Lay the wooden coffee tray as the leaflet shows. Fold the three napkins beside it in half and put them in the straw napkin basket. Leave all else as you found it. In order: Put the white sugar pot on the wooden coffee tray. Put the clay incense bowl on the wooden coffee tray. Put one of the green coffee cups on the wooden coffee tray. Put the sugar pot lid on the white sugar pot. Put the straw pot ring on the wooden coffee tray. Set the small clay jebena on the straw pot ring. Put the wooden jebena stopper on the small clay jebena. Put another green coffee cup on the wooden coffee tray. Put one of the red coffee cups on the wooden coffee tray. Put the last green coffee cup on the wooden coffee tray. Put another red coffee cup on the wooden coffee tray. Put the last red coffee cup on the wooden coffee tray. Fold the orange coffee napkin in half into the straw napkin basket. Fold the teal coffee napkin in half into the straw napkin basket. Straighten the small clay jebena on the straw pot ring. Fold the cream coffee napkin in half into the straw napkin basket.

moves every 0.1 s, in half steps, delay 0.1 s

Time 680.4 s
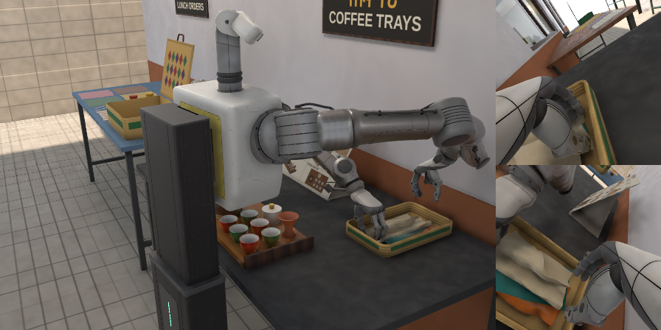C521 R643676626505599491450511586053t513516634i526586635m507586635r489543571e621587540 L593700605509598482440519577037t514476634i525423635m507423636r489457570e517619685

L493506504486500490500t500502501
L491506510489498493500
L491506510494498496500
L491506510t499506501
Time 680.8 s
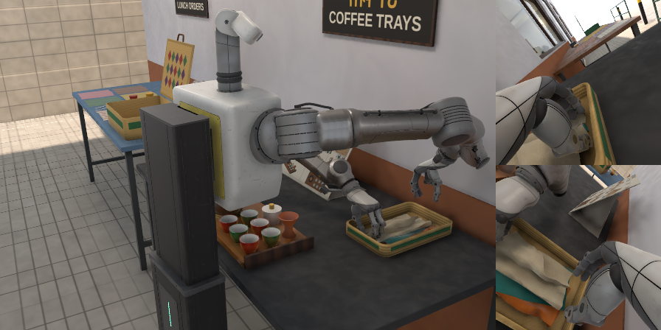C521 R643676626505599491450511586053t513516634i526586635m507586635r489543571e621587540 L592700606515596474441529575034t515473634i526422635m507422635r489457571e507629686

L491506510t499509501
L491504511501500502500t498511501
L492506507506500504500t498512501
L496508501511500507500t498513501
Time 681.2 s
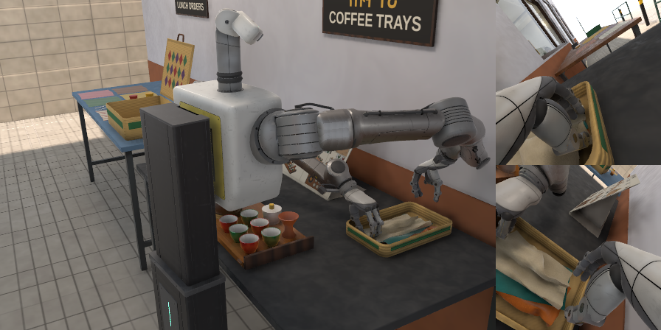C521 R643676625505599491450511586053t513516634i526586635m507586635r489543571e621587540 L591700608515595474441530575033t515471633i526422635m507422635r489457571e505630687

L499508498514502510500t498514502
L499508498515502512500t497515502
L497508499512500511500t497515502
L497510499509500508500t497516502
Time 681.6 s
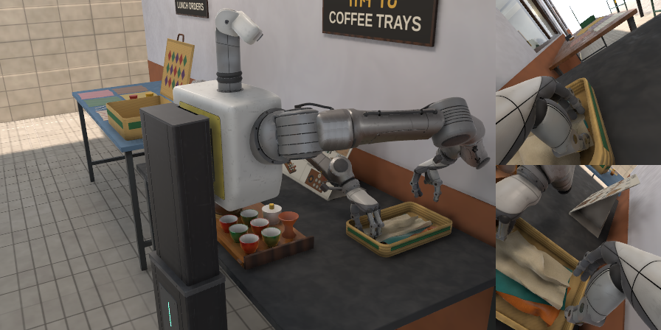C521 R643676625505599491450511586053t513516634i526586635m507586635r489543571e621587540 L591700608509598482440520577034t515472633i526422635m507422635r489457571e513620687

L496510501506500504500
Lt497516501
hold
hold
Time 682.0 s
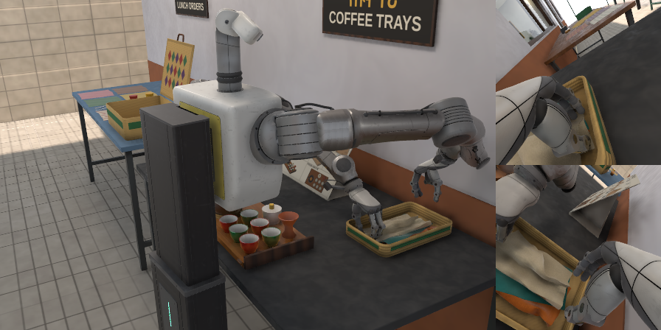C521 R643676625505599491450511586053t513516634i526586635m507586635r489543571e621587540 L591700608505599487439514578037t514475634i526422635m507422635r489457571e519614686

Lt498514501
Li499493500m500494500
Li498491501m499493501
Li498491501m499493501
Li499491500m500493500
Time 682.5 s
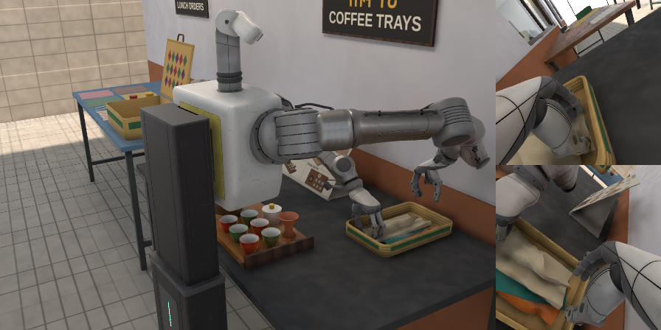C521 R643676625505599491450511586053t513516634i526586635m507586635r489543571e621587540 L591700608505599487439513578044t514477634i525416636m507417636r489457571e519614686

Li500492500m500494500
Li501493499m500494499
Li501494499m500494499
Lm500494499
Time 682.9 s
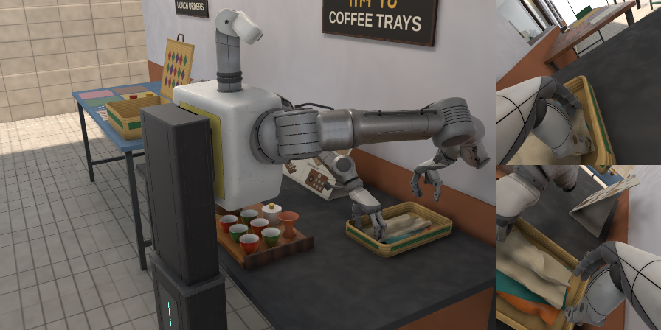C521 R643676625505599491450511586053t513516634i526586635m507586635r489543571e621587540 L591700608505599487439513578053t514477634i524406636m506410636r489457571e519614686

Li500498500m500494500
hold
hold
hold
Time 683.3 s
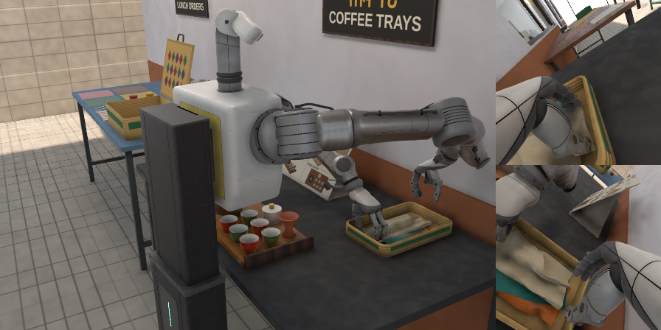C521 R643676625505599491450511586053t513516634i526586635m507586635r489543571e621587540 L591700608505599487439513578059t514477634i525402635m506402635r489457571e519614686

hold
L492508503494502496500
L493506504489500491500
L491506505485500488500t498512500
L492506507485500488500
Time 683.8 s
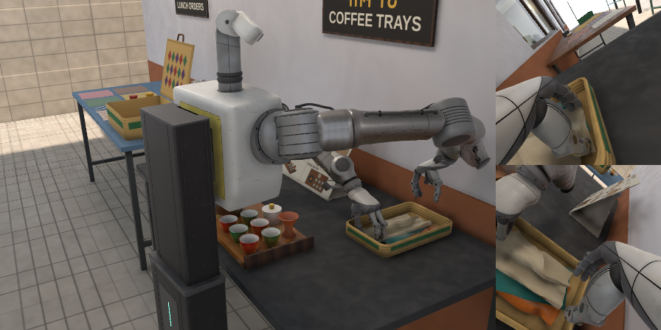C521 R643676625505599491450511586053t513516634i526586635m507586635r489543571e621587540 L591700608508598483439519577061t514479635i525402635m506402635r489457571e515618687

L493506504
hold
hold
L496508501
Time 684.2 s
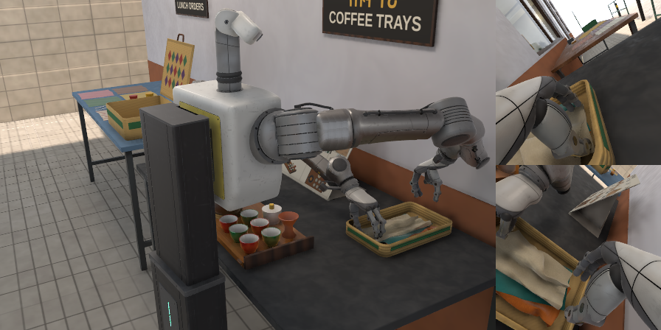C521 R643676626505599491450511586053t513516634i526586635m507586635r489543571e621587540 L591699609512597478440525576062t514480634i525402635m506402635r489457571e509624688

hold
L498498501500500500500
hold
hold
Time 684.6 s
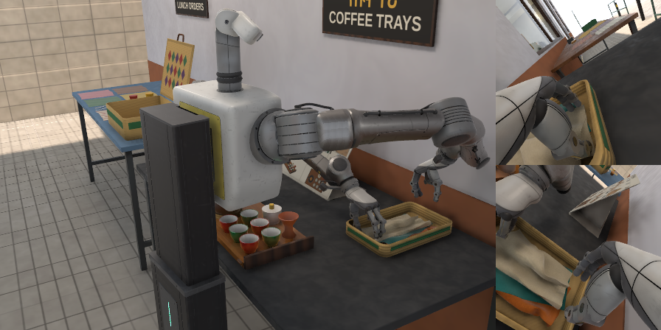C521 R643676626505599491450511586053t513516634i526586635m507586635r489543571e621587540 L591699609511597478440524577067t513485634i525402635m506402635r489457571e509624688

hold
hold
Li499501501m500491500r499502502
Li500491499r499500505
Lm499491499
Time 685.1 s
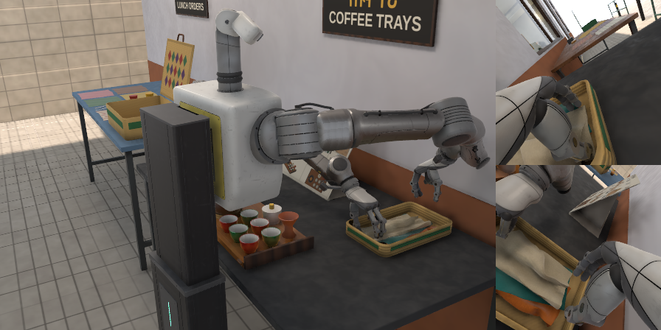C521 R643676626505599491450511586053t513516634i526586635m507586635r489543571e621587540 L591699609511597478440524577070t513486634i524402636m506397636r489458572e510624688

Li500491498m499491499r499499505
Li500491498m500491499r499499505
Li500491498m500491499r499499505
Li501491497m500491498r500499505
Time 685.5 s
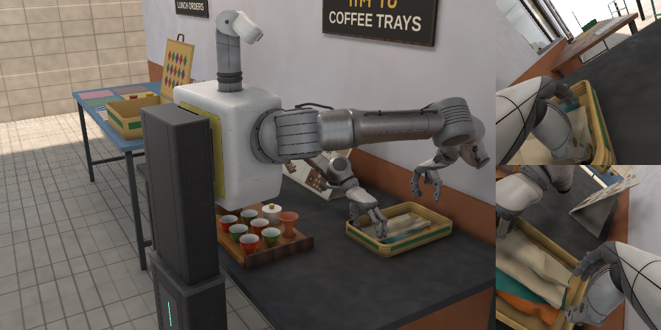C521 R643676626505599491450511586053t513516634i526586635m507586635r489543571e621587540 L591699609511597478440524577082t512486634i525389634m506386635r487457579e510624688

Li501491497m500491498r500498505
Li501491497m500491498r500498505
Li501492496m500491497r500498505
Li501492496m500492497r500498505
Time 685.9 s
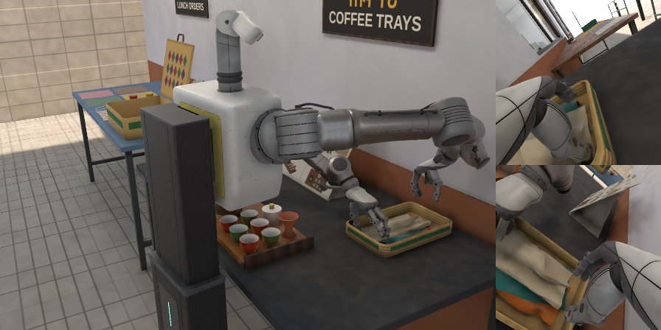C521 R643676626505599491450511586053t513516634i526586635m507586635r489543571e621587540 L591699609511597478440524577094t512486634i526377630m506375632r487455585e510624688

Li501492496m500493498r500497505
Li500501501m500498500r501504500
Li500495497m500497499r500501502
Li500494496m500497499r500499504
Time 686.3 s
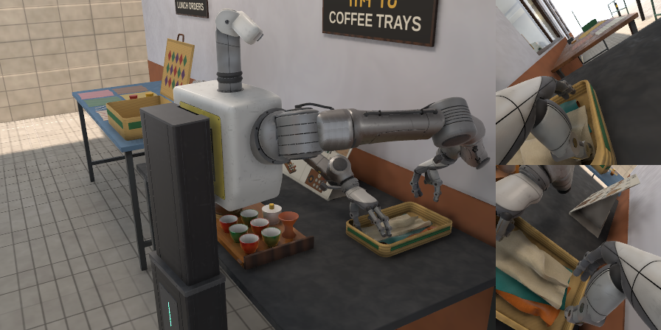C521 R643676626505599491450511586053t513516634i526586635m507586635r489543571e621587540 L591699609511597478440524577100t513486635i526372627m506367630r488455590e509624688

Li500493496r500497505
Lm500498500r500498504
Li500499500m500498500r500499503
Li500498499m500498500r500499503
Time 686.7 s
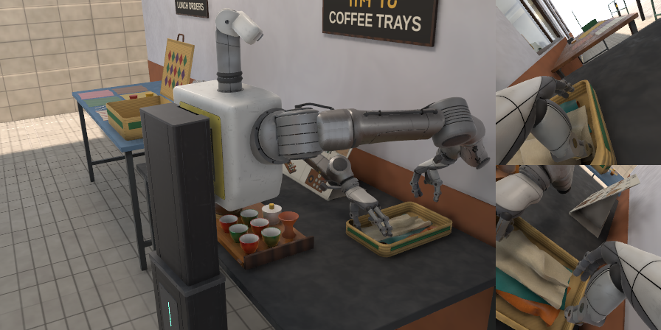C521 R643676626505599491450511586053t513516634i526586635m507586635r489543571e621587540 L591699609512597478440524577104t513486635i527365623m506364629r488453595e509624688

Lm500497499r500500503
Lm500497499r500500503
Lm500497499
Lr500500503
Lm500498500
Lm500498500r500500503
Lr500504500
Lr500499503
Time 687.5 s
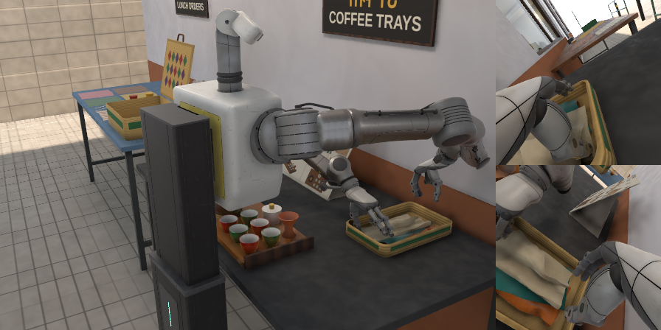C521 R643676626505599491450511586053t513516634i526586635m507586635r489543571e621587540 L591699609511597478440524577104t513486635i527363622m506358628r488452602e509624688

Lr500499503
Lr501497504
Lr500499503
Lr500499503
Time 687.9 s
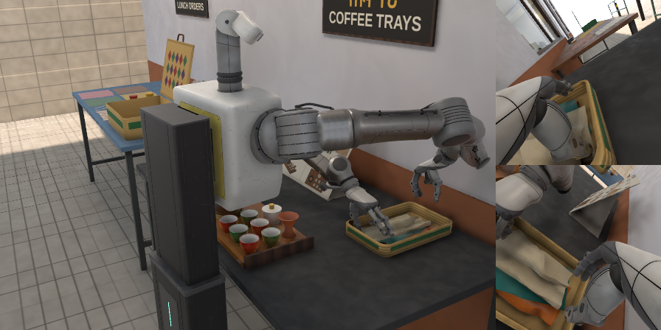C521 R643676626505599491450511586053t513516634i526586635m507586635r489543571e621587540 L591699609511597478440524577104t513486635i527363622m506357628r488452605e509624688

Lr500499503
hold
Lr500499503
hold
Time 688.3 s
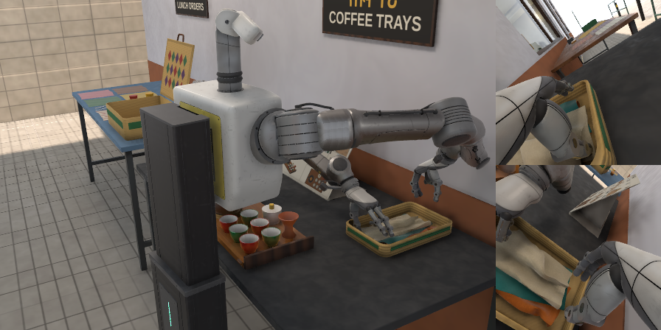C521 R643676626505599491450511586053t513516634i526586635m507586635r489543571e621587540 L591699609511597478440524577104t513486635i527363622m506357628r488451609e509624688

Lr500499502
Lr500499502
Lr500499502
Lr500504500
Lr500494504
Lr500494504
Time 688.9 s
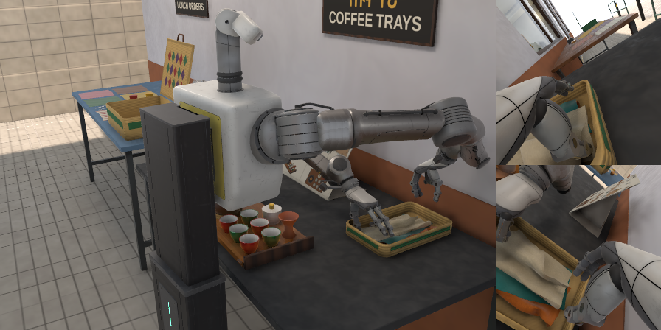C521 R643676626505599491450511586053t513516634i526586635m507586635r489543571e621587540 L591699609511597478440524577104t513486635i527363622m506357628r487451612e509624688

Lr499494504
Lr500494504
Lr501494504
Lr500495503
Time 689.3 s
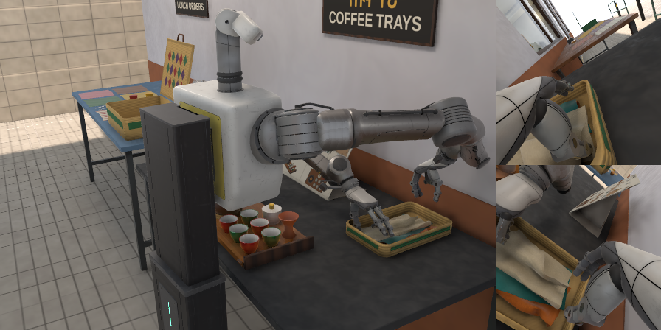C521 R643676626505599491450511586053t513516634i526586635m507586635r489543571e621587540 L591699609511597478440524577104t513486635i527363622m506357628r487442618e509624688

Lr501497503
Lr501498502
Lr501498502
Lr501498502
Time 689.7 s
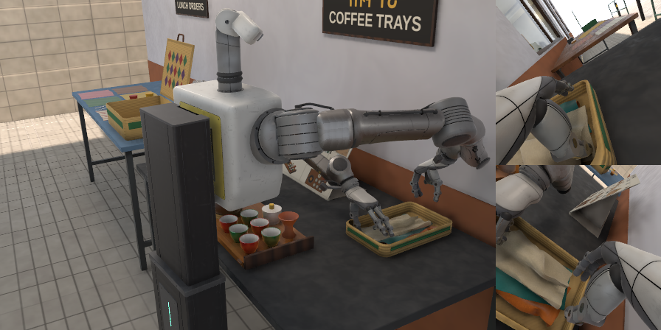C521 R643676626505599491450511586053t513516634i526586635m507586635r489543571e621587540 L591699609511597478440524577104t513486635i527363622m506357628r488438622e509624688

Lr500498502
Lr500498502
L497502499r500498502
L497502499503500501500r500498502
L497504497505500503500r500498502
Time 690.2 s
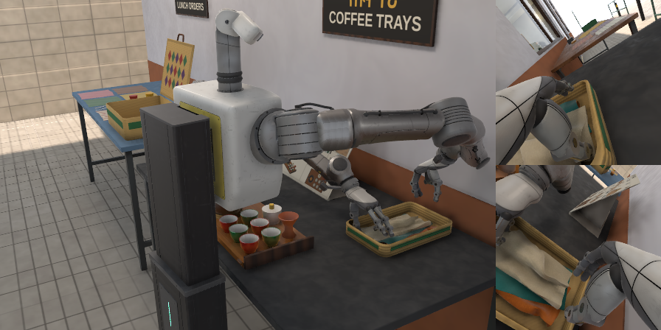C521 R643676626505599491450511586053t513516634i526586635m507586635r489543571e621587540 L591699609511597478440524577104t512487634i527363622m506357628r488435625e510624688

L499504496506500504500r500498502
L499504496506500506500r500498502
L499504496506500504500r500498502
L497504497506500504500r500498502
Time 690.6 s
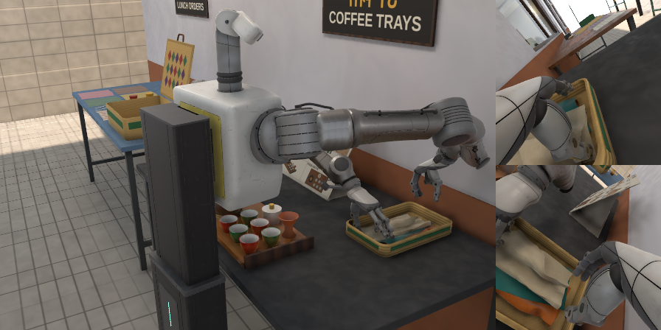C521 R643676626505599491450511586053t513516634i526586635m507586635r489543571e621587540 L591699609508598483440519577104t512487635i527363622m506357628r489432627e514618687

L497504499506500504500r500498502
L497504499506500504500r500498502
L497504499506500506500r500498502
L499504498506500504500r500498501
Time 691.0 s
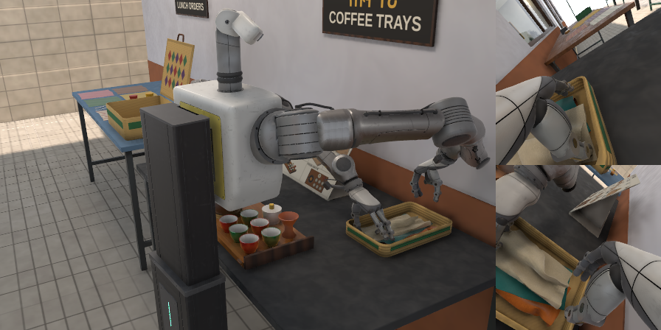C521 R643676625505599491450511586053t513516634i526586635m507586635r489543571e621587540 L591700608505599487439513578104t512487635i527363622m506357628r489429630e519613686

L499502498505500503500
L497502499
hold
hold
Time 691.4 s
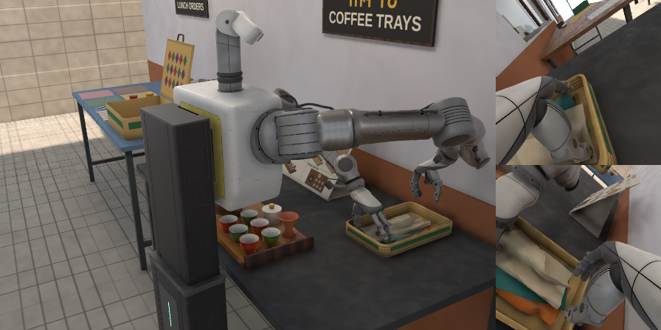C521 R643676625505599491450511586053t513516634i526586635m507586635r489543571e621587540 L592701608502600491439509579104t512489635i527363622m506357628r489428631e523609684

Lr500504501
hold
Lr500504501
Lr500504501
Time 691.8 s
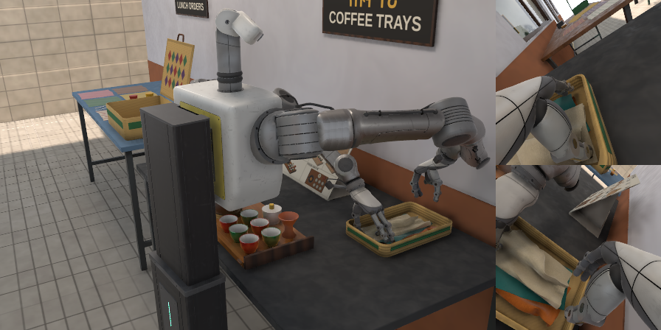C521 R643676626505599491450511586053t513516634i526586635m507586635r489543571e621587540 L592701608502600491439509579104t512489635i527363622m506357628r489431632e523609684

Lr500505500
Lr500506499
Lr500505499
hold
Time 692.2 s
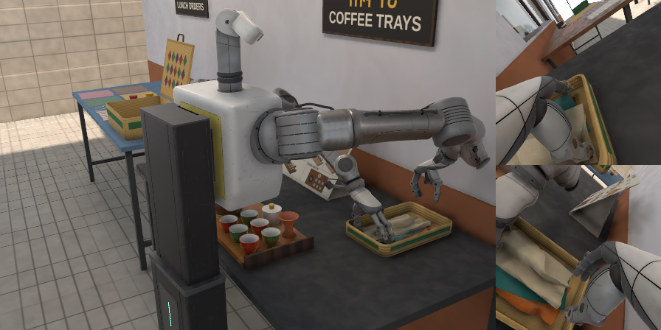C521 R643676625505599491450511586053t513516634i526586635m507586635r489543571e621587540 L592701608502600491439509579104t512489635i527363622m506357628r489437632e523609684

Lr500502500
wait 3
L497502499501500502500
L497504499503500503500
L497504499506500504500
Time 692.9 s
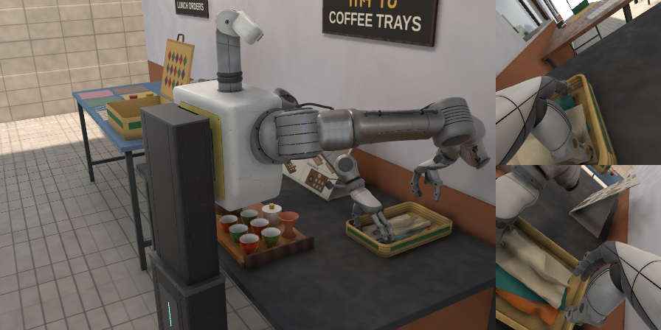C521 R643676626505599491450511586053t513516634i526586635m507586635r489543571e621587540 L592701608501600491439508579104t512489634i527363622m506357628r489439632e523609684

L497506497508500504500
L497506497506500504500
L497506499506500504500
L497504499503500503500
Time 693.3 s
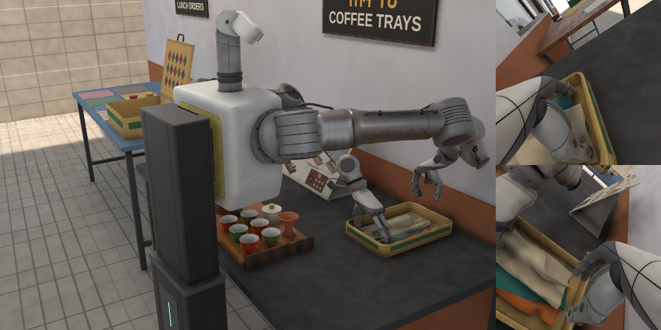C521 R643676625505599491450511586053t513516634i526586635m507586635r489543571e621587540 L592701608498600496439502579104t512489634i527363622m506357628r489439632e528604681

hold
hold
L496504501497500499500
L494504502
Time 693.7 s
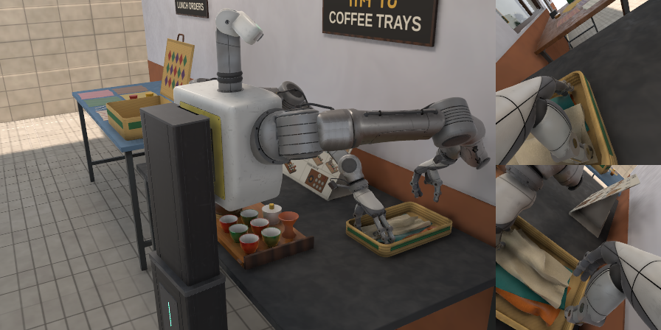C521 R643676625505599491450511586053t513516634i526586635m507586635r489543571e621587540 L592701608497600498439500579104t512489634i527363622m506357628r489440631e530602680

L494504502497500499500
hold
hold
Lr500496500
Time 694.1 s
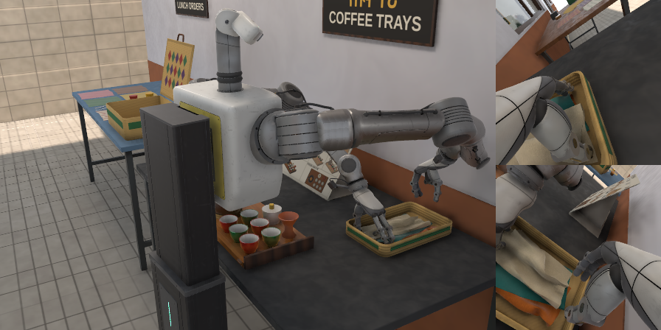C521 R643676625505599491450511586053t513516634i526586635m507586635r489543571e621587540 L592701608497600497439500579104t512489634i527363622m506357628r489440631e529603680

hold
hold
Lr500496499
Lr500496500
Lr500495500
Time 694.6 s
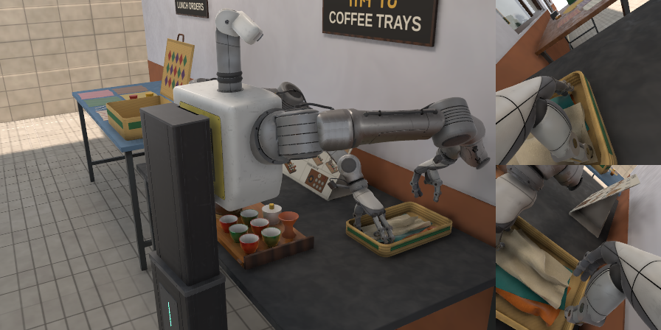C521 R643676625505599491450511586053t513516634i526586635m507586635r489543571e621587540 L592701608497600497439500579104t512489634i527363622m506357628r489436631e529603680

Lr500494501
Lr500494501
Lr500494501
Lr500494500
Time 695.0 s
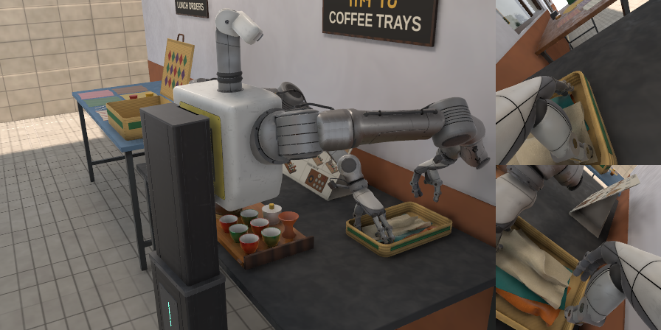C521 R643676625505599491450511586053t513516634i526586635m507586635r489543571e621587540 L592701608497600497439500579104t512489634i527363622m506357628r489430631e529603680

Lr500494500
Lr500494500
Lr500493501
Lr500493501
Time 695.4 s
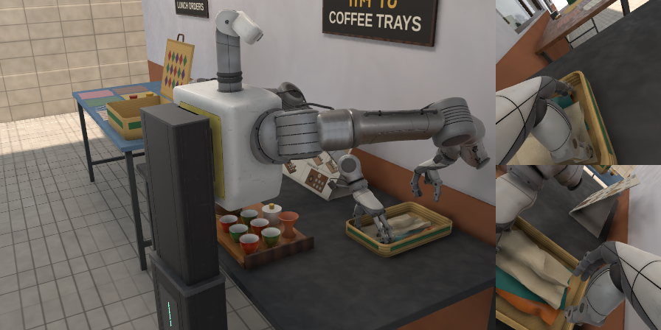C521 R643676625505599491450511586053t513516634i526586635m507586635r489543571e621587540 L592701608497600497439500579104t512488634i527363622m506357628r489423631e529603680

Lr500493500
Lr500494500
Lr500494500
Lr500493500
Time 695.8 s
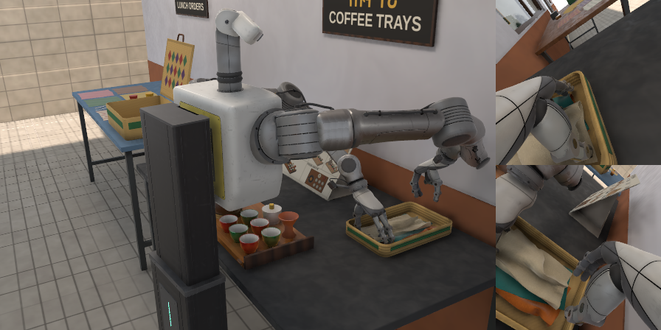C521 R643676625505599491450511586053t513516634i526586635m507586635r489543571e621587540 L592701608497600497439500579104t512488634i527363622m506357628r489416631e529603680

hold
hold
hold
Lr500496500
hold
